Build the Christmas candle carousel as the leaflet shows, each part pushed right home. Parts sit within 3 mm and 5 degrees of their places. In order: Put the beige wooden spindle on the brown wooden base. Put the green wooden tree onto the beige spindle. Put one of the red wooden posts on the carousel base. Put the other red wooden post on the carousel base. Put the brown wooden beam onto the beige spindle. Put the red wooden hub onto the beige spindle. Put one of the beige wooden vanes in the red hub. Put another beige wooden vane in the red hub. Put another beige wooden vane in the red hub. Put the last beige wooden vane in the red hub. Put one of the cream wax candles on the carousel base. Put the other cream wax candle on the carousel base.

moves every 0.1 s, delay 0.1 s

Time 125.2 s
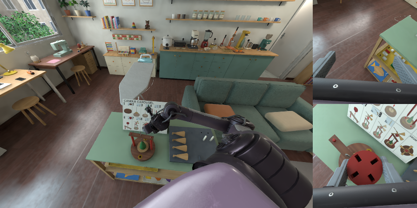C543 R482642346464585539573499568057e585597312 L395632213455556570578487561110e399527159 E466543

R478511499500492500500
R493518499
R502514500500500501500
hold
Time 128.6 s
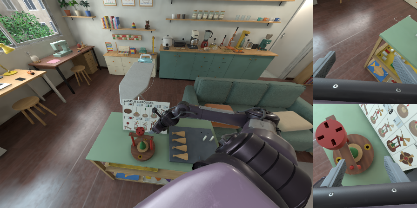C543 R500653352455586525549500587072e605575308 L395632213455556570578487561110e398528159 E466543

R543532519500490500500
R542532518500490500500e497514497
R541533518500490500500
R541534518500490500500
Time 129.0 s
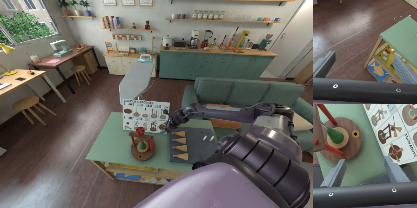C543 R518667361452586517533500594072e607573306 L395632213455556570578487561110e398528159 E466543

R540535518500490499500
R538536517500491499500
R536537517500491499500
R535539516500491499500
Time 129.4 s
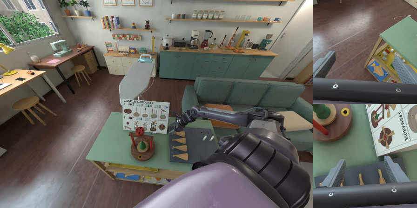C543 R534682369450586510519500598072e602582307 L395632213455556570578487561110e398528159 E466543

R531537514500493499500
R525531511500494499500
R517521507e475510515
R509509503
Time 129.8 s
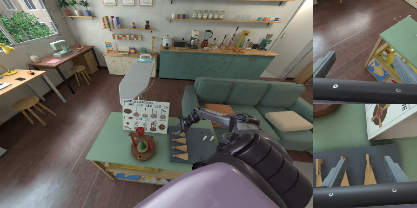C543 R545696374450586504508500600072e591590312 L395632212455556570578487561110e398528158 E466543

hold
R503501499500500500500
hold
hold
